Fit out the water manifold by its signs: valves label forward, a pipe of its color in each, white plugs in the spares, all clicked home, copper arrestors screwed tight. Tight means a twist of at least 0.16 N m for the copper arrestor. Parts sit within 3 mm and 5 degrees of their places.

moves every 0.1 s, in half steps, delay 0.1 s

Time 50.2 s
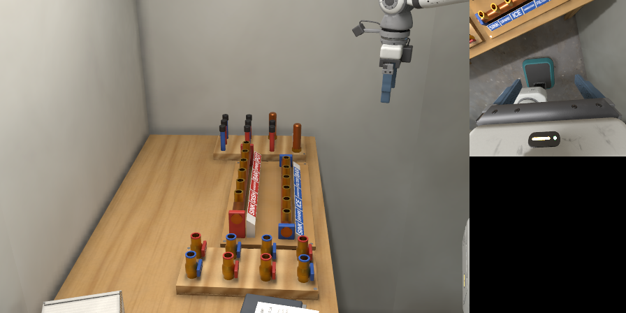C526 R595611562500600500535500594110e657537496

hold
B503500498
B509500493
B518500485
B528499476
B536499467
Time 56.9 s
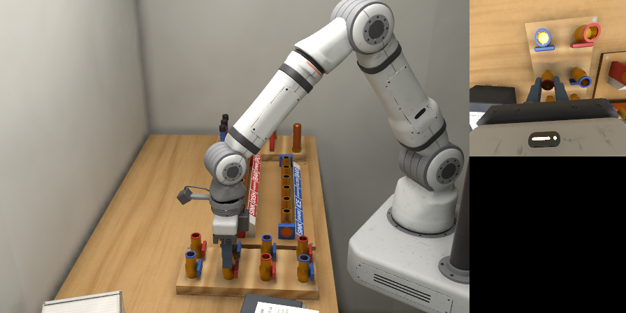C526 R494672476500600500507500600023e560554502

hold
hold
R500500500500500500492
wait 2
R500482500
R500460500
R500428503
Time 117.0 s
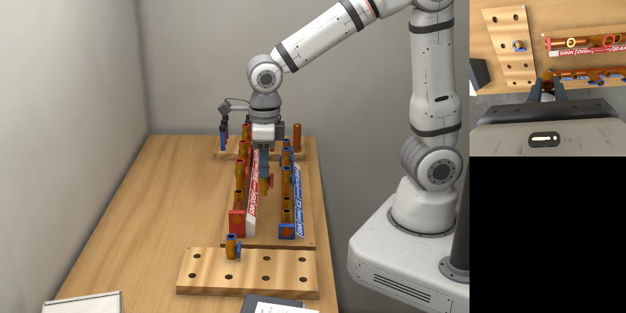C526 R511639519500600499506501600023e594538522

R434492578
R446504564
R467516538
R487522515
R499516502
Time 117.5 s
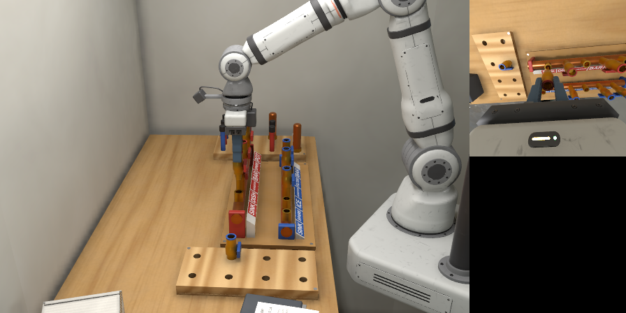C526 R500640532500600499506501600023e583541525

hold
hold
hold
R500514497
R500530497
R500532500
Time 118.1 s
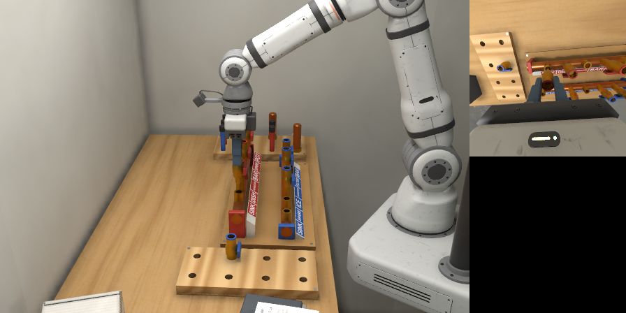C526 R500643532500600500506500600023e581542525

R500526500
R501524498
R501524498
R500522500
R500522500
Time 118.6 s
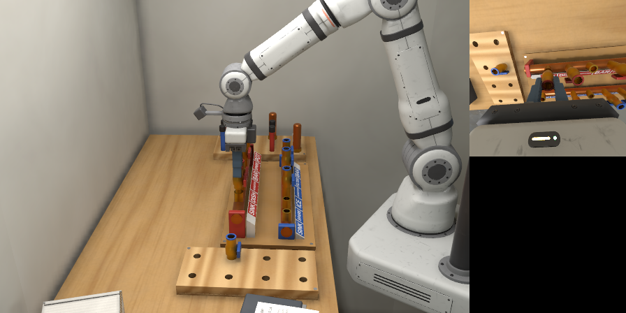C526 R500649532500600500506500600023e578542526

R500524500
R501524498
R501530498
R501534498
R501534498
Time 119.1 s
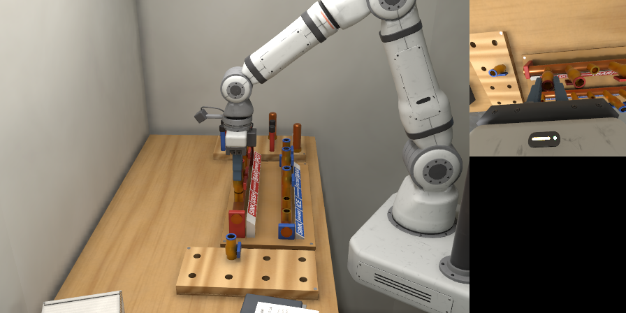C526 R500651532499600500506500600023e577543526

hold
hold
R501512498
R501498498
R501494498
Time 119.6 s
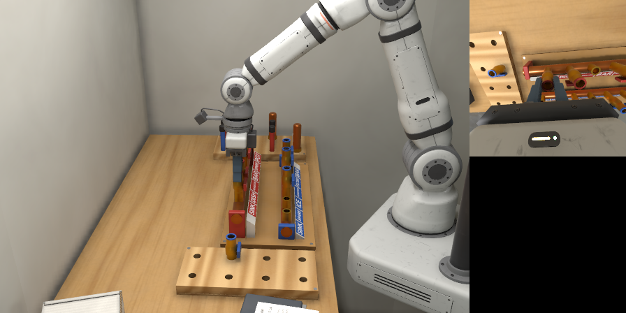C526 R500652532499600500506500600023e578543526

hold
hold
R501496498498502499510
hold
hold
R501492498
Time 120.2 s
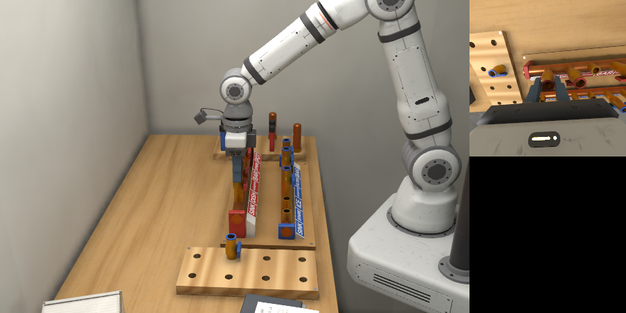C526 R500652532500600500507500600033e578543526

R500482500
R500466500
R499442492
R497428479
R496446454
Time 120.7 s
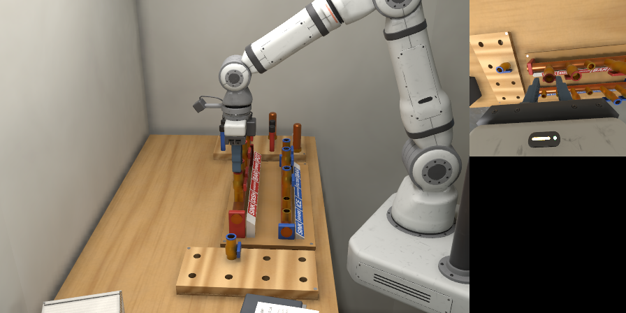C526 R499640530500600499507501600033e583541525

R494478428
R490512411
R490536409
R491552413
R492558416
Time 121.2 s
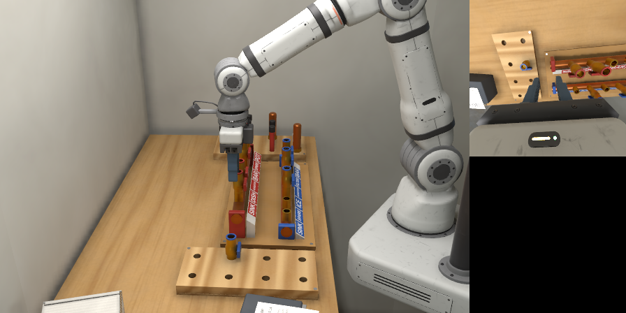C526 R497644508500600500507500600033e579542519

R494564422
R493568432
R494568452
R498562472
R499546489
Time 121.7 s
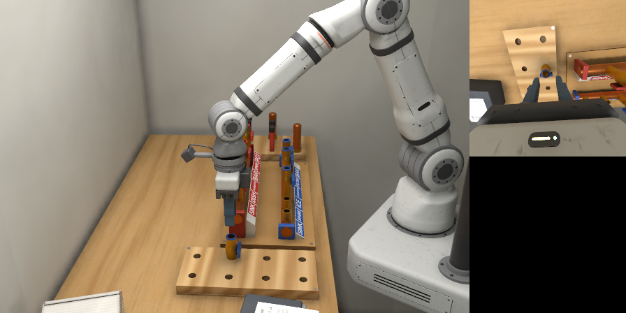C526 R496661493501600500507500600033e568547512

R500528497
R500512500500500500500
hold
hold
hold
R500512500
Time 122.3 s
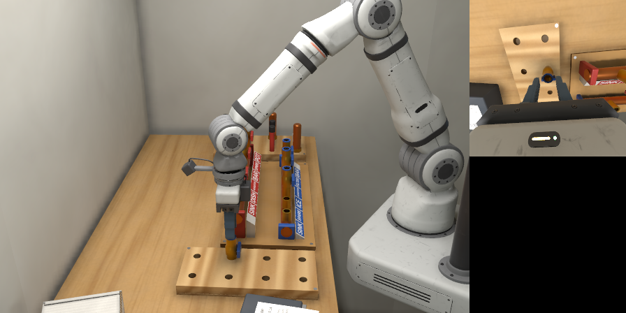C526 R496665493501600500507500600033e566549511

R502524501
R500530503
R500526503
R500520500
R500512500500500500492
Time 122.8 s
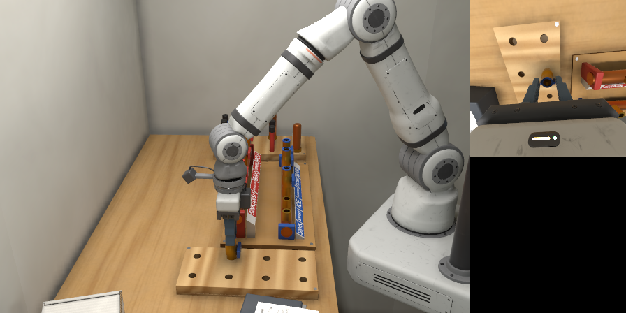C526 R496671493501600500507500600033e562551510

hold
R500502500
R500502500500500500492
hold
R500500500
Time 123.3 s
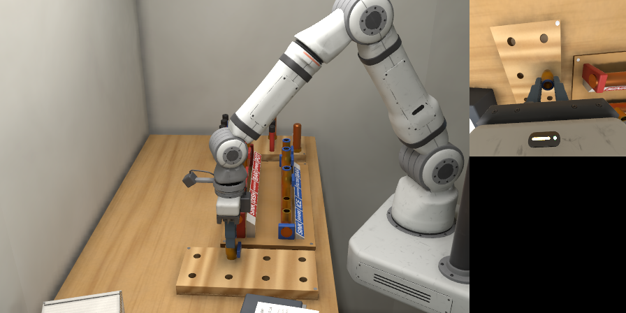C526 R496672493501600500507500600023e562551510

hold
R500500500500500500492
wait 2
R500480500
R502456501
R506424505
R515402513
R536404532
